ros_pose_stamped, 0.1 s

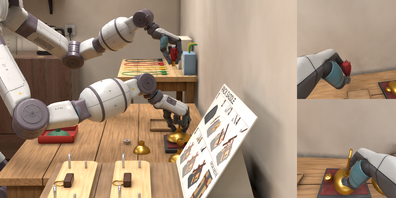R 827 -192 76, 17 37 -91, 91 -41 0, 11, tips 22 37 153, 23 80 155, 9 56 78. L 859 142 304, 4 -40 -91, -100 -9 -1, 0, tips 22 -45 152, 24 -74 154, 9 -56 78. Base. Camera 492 -1942 590, 12 97 -22, 99 -12 0
right_pose: {position: {x: 0.8273, y: -0.1918, z: 0.0756}, orientation: {x: -0.822, y: -0.530, z: -0.176, w: 0.114}}
right_gripper: {position: 0.0106}
right_thumb: {thumb_x: 0.0223, thumb_y: 0.0373, thumb_z: 0.1529}
right_index: {index_x: 0.0230, index_y: 0.0804, index_z: 0.1551}
right_middle: {middle_x: 0.0090, middle_y: 0.0561, middle_z: 0.0784}
left_pose: {position: {x: 0.8593, y: 0.1423, z: 0.3042}, orientation: {x: 0.721, y: -0.662, z: 0.156, w: 0.136}}
left_gripper: {position: 0.0000}
left_thumb: {thumb_x: 0.0215, thumb_y: -0.0449, thumb_z: 0.1521}
left_index: {index_x: 0.0239, index_y: -0.0742, index_z: 0.1541}
left_middle: {middle_x: 0.0087, middle_y: -0.0560, middle_z: 0.0785}
base: {forward: 0.0000, left: 0.0000, turn_left: 0.000}

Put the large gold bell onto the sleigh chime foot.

right_pose: {position: {x: 0.8273, y: -0.1918, z: 0.0760}, orientation: {x: -0.822, y: -0.529, z: -0.177, w: 0.114}}
right_gripper: {position: 0.0170}
right_thumb: {thumb_x: 0.0224, thumb_y: 0.0316, thumb_z: 0.1529}
right_index: {index_x: 0.0224, index_y: 0.0849, index_z: 0.1541}
right_middle: {middle_x: 0.0090, middle_y: 0.0540, middle_z: 0.0876}
left_pose: {position: {x: 0.8592, y: 0.1423, z: 0.3045}, orientation: {x: 0.721, y: -0.662, z: 0.156, w: 0.136}}
left_thumb: {thumb_x: 0.0251, thumb_y: -0.0649, thumb_z: 0.1445}
left_index: {index_x: 0.0270, index_y: -0.0548, index_z: 0.1470}
left_middle: {middle_x: 0.0087, middle_y: -0.0561, middle_z: 0.0785}
